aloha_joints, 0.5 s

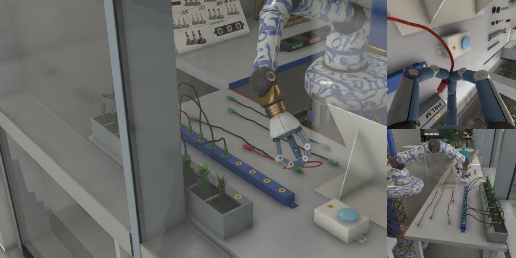R joints 1 62 36 72 12 39 -43, 612 350 135, 2 65 -76, 65 57 51, 2, tips 0 -14 132, 2 2 133, -9 6 131. Torso joints 576. Base. Camera 1644 1354 1013, -50 -73 -47, -81 59 -5
[0.020, 1.075, 0.634, 1.256, 0.202, 0.686, -0.747, 0.01, 0.000, -0.014, 0.132, 0.002, 0.002, 0.133, -0.009, 0.006, 0.131, 0.576, 0.000, 0.000, 0.000]

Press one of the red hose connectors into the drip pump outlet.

[0.077, 1.381, 0.838, 1.090, 0.538, 0.755, -0.556, 0.00, 0.000, -0.005, 0.126, -0.011, -0.006, 0.121, 0.000, 0.000, 0.124, 0.576, 0.000, 0.000, 0.000]
